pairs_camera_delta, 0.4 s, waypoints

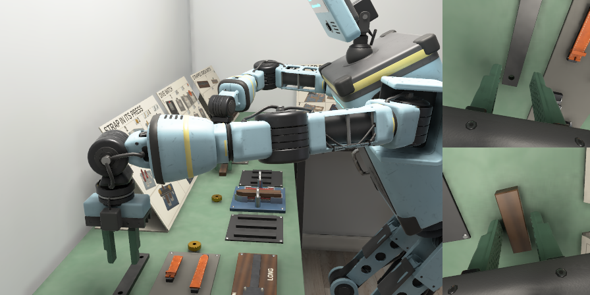R 7 64 1410, 2 95 30, -99 -1 10, 35. L -187 208 796, 3 95 30, 99 1 -13, 35. Base. Camera 500, -2 -95 -30

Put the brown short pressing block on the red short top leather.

R: position x=+0 y=+10 z=+3 rotation rx=+0.0 ry=+0.0 rz=+0.1 | L: position x=+0 y=+0 z=+0 | base forward=+0 left=+0 turn_left=+0.0
